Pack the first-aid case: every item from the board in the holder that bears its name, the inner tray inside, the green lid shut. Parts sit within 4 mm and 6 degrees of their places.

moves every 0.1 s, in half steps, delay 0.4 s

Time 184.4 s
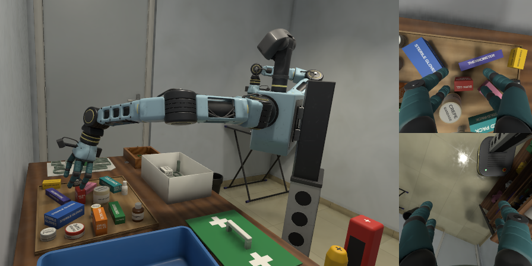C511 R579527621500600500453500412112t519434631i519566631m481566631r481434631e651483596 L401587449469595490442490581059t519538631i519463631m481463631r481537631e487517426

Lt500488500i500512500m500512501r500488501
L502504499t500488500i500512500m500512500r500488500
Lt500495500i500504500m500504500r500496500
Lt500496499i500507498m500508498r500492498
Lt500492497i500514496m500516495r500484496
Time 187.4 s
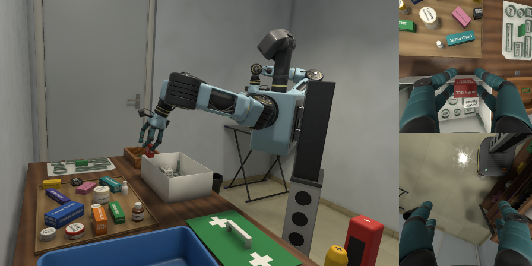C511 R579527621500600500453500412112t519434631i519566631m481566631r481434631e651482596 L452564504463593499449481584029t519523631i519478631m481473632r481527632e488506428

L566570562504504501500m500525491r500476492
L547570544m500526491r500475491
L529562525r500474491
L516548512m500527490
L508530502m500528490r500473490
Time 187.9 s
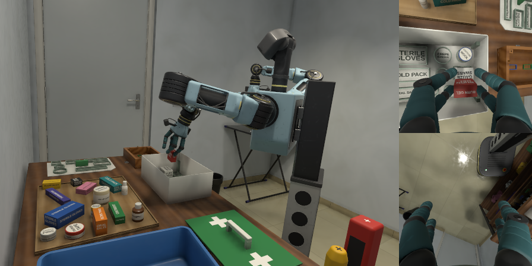C511 R579528621500600500453500412112t519434631i519566631m481566631r481434631e651482596 L473576526461592502451478585029t519523631i519478631m481473632r481527632e481505450

Lr500472490
Lm500529489
Lm500530489r500471489
Lm500531488r500470488
Lr500469488
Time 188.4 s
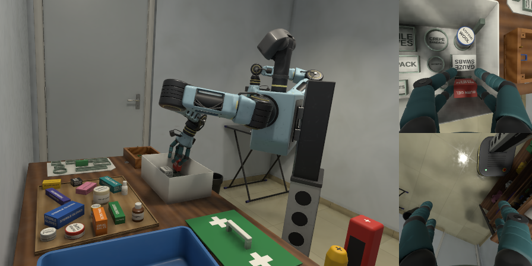C511 R579527621500600500453500412112t519434631i519566631m481566631r481434631e651482596 L478587530461592503452477585029t519523631i519478631m481473632r481527632e479511459

L500500500m500532487
L500504502500500498500m500533487r500468487
L499508504
L499510506501500496500m500534486r500467486
L501512504m500535485r500466486
L501512502499500498500
L500512500m500536484r500465485
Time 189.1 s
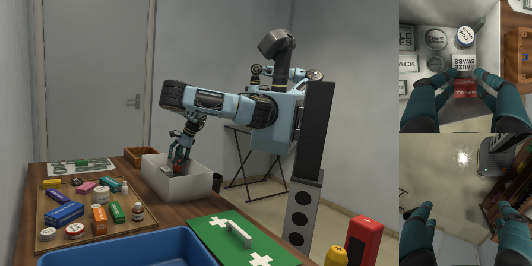C511 R579527621500600500453500412112t519434631i519566631m481566631r481434631e651482596 L478588531462592503452477585029t519523631i519478631m481473632r481527632e479511459

L500510498m500537484
L500508498r500464484
L500508498m500538483r500463483
L500510498
L500512498m500539482r500462483
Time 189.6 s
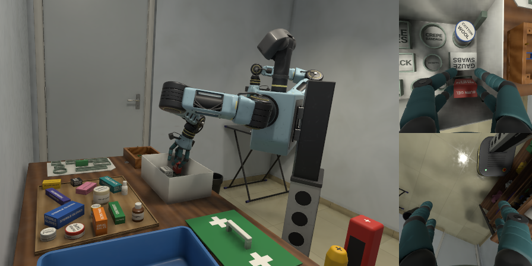C511 R579527621500600500453500412112t519434631i519566631m481566631r481434631e651482596 L477590532464593502452479585029t519523631i519478631m481473632r481527632e479513461

L500512498r500462482
L500512498m500540481r500461482
L500510498m500541480r500460481
L500508498
hold
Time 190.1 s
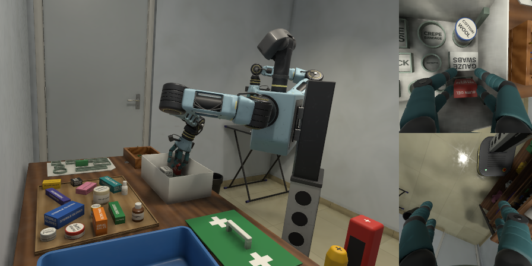C511 R579527621500600500453500412112t519434631i519566631m481566631r481434631e651483596 L477593532464593502452479585029t519523631i519478631m481473632r481527632e479514462

L502504499r500459480
hold
L500500498
hold
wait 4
Lt500506500i500493500m500536483r500464483
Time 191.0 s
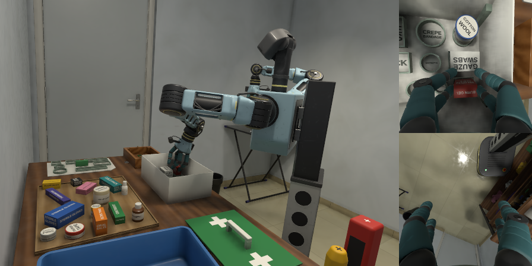C511 R579527621500600500453500412112t519434631i519566631m481566631r481434631e651482596 L477594532464593502452479585029t519523631i519478631m481473632r481527632e479515462

Lt500511500i500488500m500531486r500469486
Lm500530487r500471487
Lm500528487r500472487
Lm500527488r500473488
L502498500m500526489r500474489
Lm500525490r500476490
Lm500524491r500477491
Lm500523491r500479492
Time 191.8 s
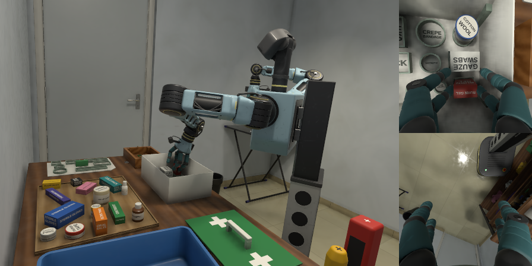C511 R579527621500600500453500412112t519434631i519566631m481566631r481434631e651482596 L477594532464593502452479585050t519533631i519467631m481473631r481527631e479515462

Lm500523492r500480493
Lm500522492r500481493
Lm500520493r500482494
Lm500519494r500483495
Lm500518495r500484495
Lm500517496r500485496
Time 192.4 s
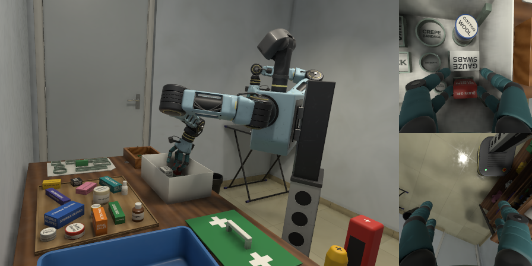C511 R579527621500600500453500412112t519434631i519566631m481566631r481434631e651482596 L477594532464593502452479585051t519534631i519466631m481472630r481527630e479515462

Lm500516496r500487496
Lm500515497r500488497
L501500496m500514497r500489497
Lm500513497r500490498
Lm500512498r500491498
Lm500510498r500492499
Lm500509498r500493499
Lm500508499r500494499
Lm500507499r500495499
Lt500502500i500498500m500504500r500498500
Lm500502500r500499500
Lm500501500r500501500
Lm500499500r500502500
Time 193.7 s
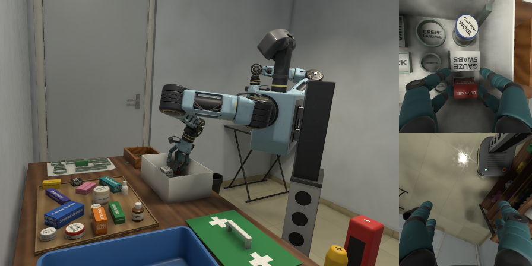C511 R579527621500600500453500412112t519434631i519566631m481566631r481434631e651482596 L477594532463593502452479585051t519534631i519466631m481472630r481528630e479515462

Lm500498500r500503500
Lm500497500r500503500
Lm500495500r500504500
Lm500494500
Lr500504500
Lr500504500
hold
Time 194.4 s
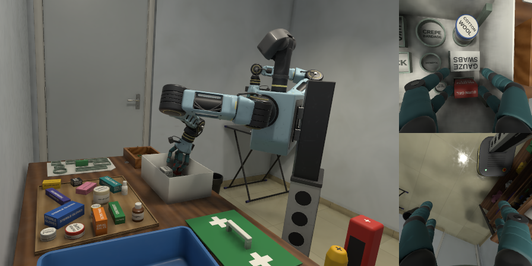C511 R579527621500600500453500412112t519434631i519566631m481566631r481434631e651482596 L477594532463593502452479585054t519535631i519465631m481470631r481531631e479515462

Lr500504500
hold
Lr500503500
L500496498r500503500
L500480498
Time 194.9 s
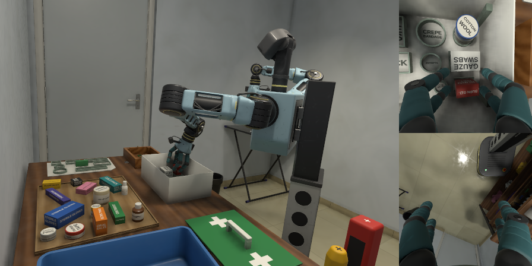C511 R579527621500600500453500412112t519434631i519566631m481566631r481434631e651482596 L477594532463593503452479585054t519535631i519465631m481465631r481535631e479515462

L501460496t500495500i500505500m500505500r500497500
L502436490499506498500r500490500
L499418479497512497500t500495500
L479412450492530498500t500495500i500505500m500505500r500495500
L455420418486548497500t500496500i500505500m500505500r500496500
L437438393482566496500t500499500i500503500m500503500r500497500
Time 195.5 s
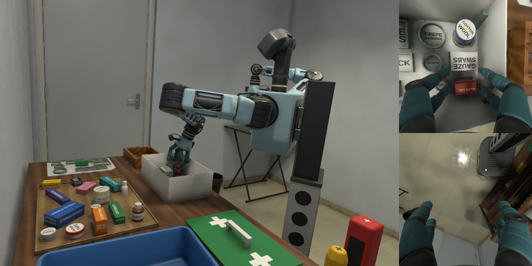C511 R579528621500600500453500412112t519434631i519566631m481566631r481434631e651482596 L477590532463593503452479585051t519533631i519466631m481466631r481536631e479514461

L429456381481576495500t500494499i500510498m500510498r500488498
L428472378481580495500t500498500i500503500m500503500r500497500
L429484383482582498500t500493499i500510498m500510498r500490498e556518382
L429492383482582498500t500502501i500497501m500497501r500504501e558524399
L428500385484582500500e560526411
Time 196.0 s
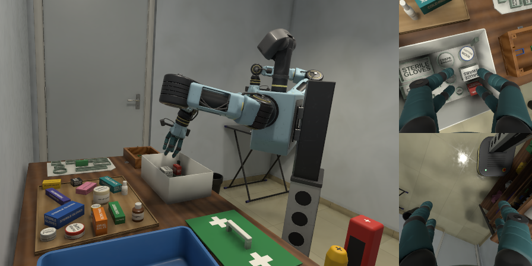C511 R579527621500600500453500412112t519434631i519566631m481566631r481434631e651483596 L470574518467594506481487597039t519528631i519472631m481472631r481527631e482507443

L429508383485582501500
L429516383487582503500
L432526388489574504500r500502500
L440534398491564504500
L455544422493550503500
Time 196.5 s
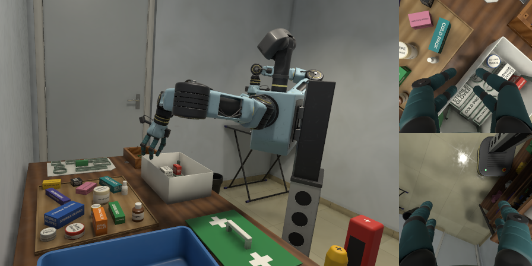C511 R579527621500600500453500412112t519434631i519566631m481566631r481434631e651482596 L454571492475596512541499591034t519526631i519475631m481475631r481524631e494511416

L468552445493536503500
L483552469495522503500
L493544486
L501528496
hold
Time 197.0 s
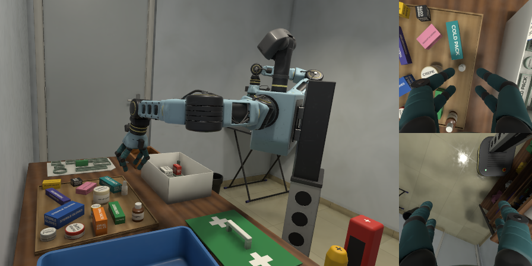C511 R579527621500600500453500412112t519434631i519566631m481566631r481434631e651482596 L441579471481597517579504561037t519527631i519474631m481474631r481526631e503517406

hold
hold
hold
hold
L502522500
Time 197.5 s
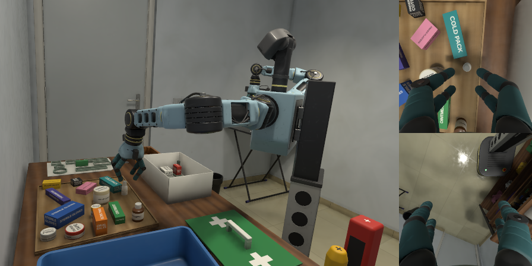C511 R579527621500600500453500412112t519434631i519566631m481566631r481434631e651482596 L439586468481597517583506556037t519527631i519474631m481474631r481527631e503518406

L502544500
L500562500
L500564500
L502554500
L504540501t500494500i500505500m500505500r500495500
L504522499
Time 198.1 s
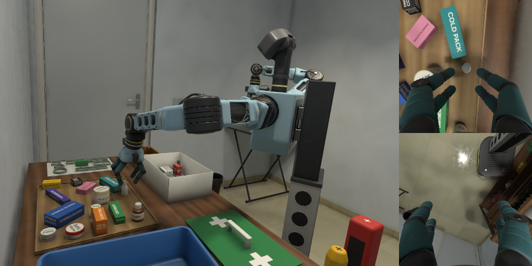C511 R579527621500600500453500412112t519434631i519566631m481566631r481434631e651482596 L439591469482597517583506556037t519527631i519474631m481474631r481527631e502518407

L502510499t500494500i500505500r500495500
Lt500494500i500505500m500505500r500495500
Lt500494500i500505500m500505500r500495500
Lt500494500i500505500r500495500
Lt500494500i500505500m500505500r500495500
